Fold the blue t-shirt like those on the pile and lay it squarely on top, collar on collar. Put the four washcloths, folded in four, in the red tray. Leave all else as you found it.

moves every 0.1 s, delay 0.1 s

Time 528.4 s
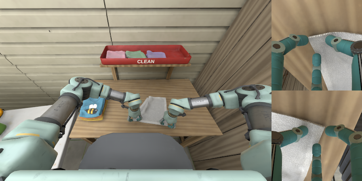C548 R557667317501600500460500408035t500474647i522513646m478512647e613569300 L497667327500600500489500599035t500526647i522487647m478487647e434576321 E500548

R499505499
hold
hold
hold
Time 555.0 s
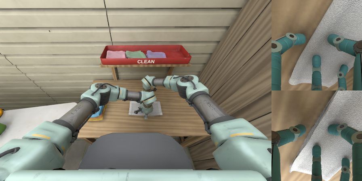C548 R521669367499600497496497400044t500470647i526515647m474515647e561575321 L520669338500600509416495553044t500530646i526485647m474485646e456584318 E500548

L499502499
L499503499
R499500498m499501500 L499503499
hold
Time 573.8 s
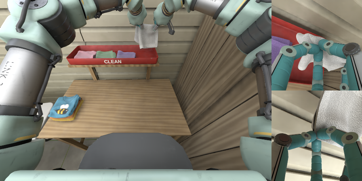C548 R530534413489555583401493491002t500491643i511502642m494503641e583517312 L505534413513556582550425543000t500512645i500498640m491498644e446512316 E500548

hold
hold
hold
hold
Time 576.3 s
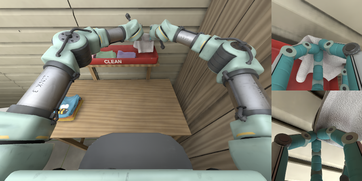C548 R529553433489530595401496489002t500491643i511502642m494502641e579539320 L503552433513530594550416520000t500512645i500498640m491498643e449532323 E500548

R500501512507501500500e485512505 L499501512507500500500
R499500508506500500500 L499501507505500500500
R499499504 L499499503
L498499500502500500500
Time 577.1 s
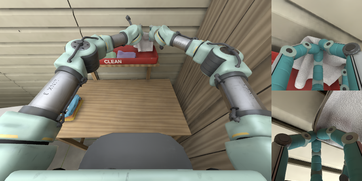C548 R529553438489522597401497489002t500491643i511502642m494502641e575543321 L504553438513522597550414513000t500512645i500498640m491498643e454538323 E500548

L499498496
hold
hold
hold
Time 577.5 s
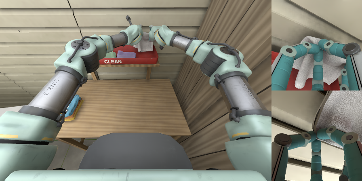C548 R529553438489522597401497489002t500491643i511502642m494502641e575543321 L504553438513522597550414513000t500512645i500498640m491498643e454538323 E500548

hold
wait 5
R499500497 L499501496
R499503496499501500500 L498504496499500500500
R499506495498501500500 L498507494498500500500
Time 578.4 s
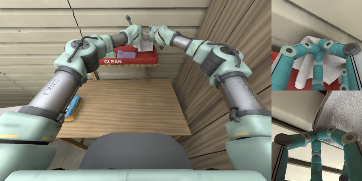C548 R529553438489522597401497489002t500491643i511502642m494502641e575543321 L504553438513522597550414513000t500512645i500498640m491498643e454538323 E500548

R499508494497501500500 L498509492497501500500
R498507491496500500500 L498508490496501500500
R499506488495500500500 L498506487495500500500
R499502485494500500500 L499502484494500500500
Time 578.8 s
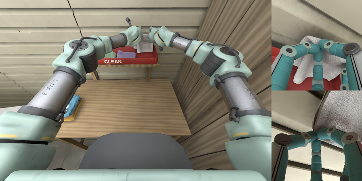C548 R529556437490525596401497490002t500491643i511502642m494502641e576544321 L503556437514525596550415515000t500512645i500498640m491498643e452539323 E500548

R499501482493500500500 L499501481493500500500
R499500480492500500500 L499500479493500500500
R499500479492500500500 L499500479492500500500
R499500480491500500500 L498500480491500500500
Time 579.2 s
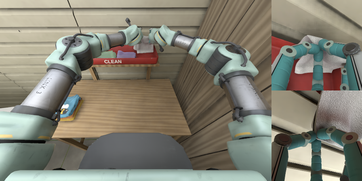C548 R529557432489532594401496490001t500491643i511502642m494502641e579541320 L503557432514532594550416521000t500512645i500498640m491498643e448535323 E500548

R499501481491500500500 L498501480490500500500
R499501481490500500500e501487498 L499501481490500500500
R499501481490500500500e500487498 L499502481490500500500
R499502481489500500500e499487498 L499502481490500500500
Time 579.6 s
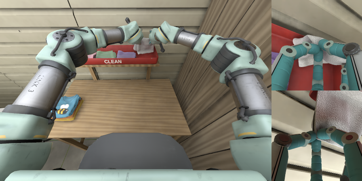C548 R529558426489541591401495491001t500491643i511502642m494502641e581537319 L503558426514541590550419530000t500512645i500498640m491498644e445531323 E500548

R499502482489500500500 L499502481489500500500
R499504482489500500500 L499503481488500500500
R499504483488500500500 L499504482488500500500
R499505483488500500500 L499505483488500500500
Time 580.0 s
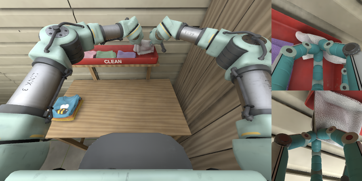C548 R529560421490552585401494492001t500491643i511502642m495502641e582533318 L503560421514552585550423539000t500512645i500498640m491498644e443528322 E500548

R499505483488500500500 L499506483488500500500
R499506483488500500500 L499507483488500500500
R498507484488500500500 L499507483488500500500
R498507485487500500500 L500507484488500500500
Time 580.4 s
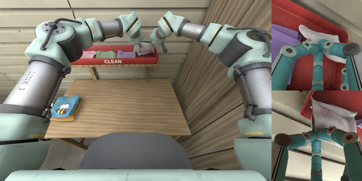C548 R529562416490562577401492493001t500491643i512502642m495502641e582530317 L503562416513562577550429549000t500512645i500498640m491498644e443526321 E500548

R498508485487500500500 L500508485487500500500
R499509486487500500500 L500509486487500500500
R500510487487500500500 L499510486487500500500
R500511488487500500500 L499511487487500500500
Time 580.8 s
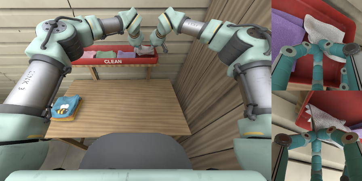C548 R529566411489573568401491494001t500491643i512502642m495502641e581528317 L503566411513572568550436558000t500512645i500498640m491498644e445525321 E500548

R499511488487500500500 L499511488487500500500
R499511490488500500500 L499511490488500500500
R499510491490500500500 L499511491490500500500
R500508493492500500500 L498509493492500500500
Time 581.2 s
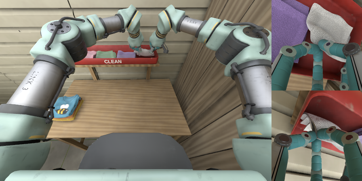C548 R529570408489582557401491495001t500491643i512502642m495502641e578528318 L503570408513581557550445567000t500512645i500497640m491498644e448526321 E500548

R499506494494500500500 L499507494494500500500
L499503495496500500500
R499501497498500500500
hold
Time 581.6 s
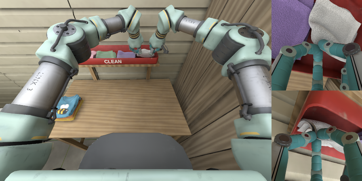C548 R529573406489586550401490496001t500491643i512502642m495502641e576529318 L503573406513586550550451571000t500512645i500497640m491498644e450527321 E500548

hold
hold
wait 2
L498499497
hold
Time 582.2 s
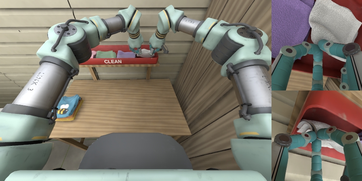C548 R529573406489586550401490496001t500491643i512502642m495502641e576529319 L503573406513586549550451571000t500512645i500497640m491497644e450527321 E500548

hold
hold
hold
R500498497499500500500 L499498497499500500500
R500498496497499500500 L499498497497500500500t500473482i478515478m533516471
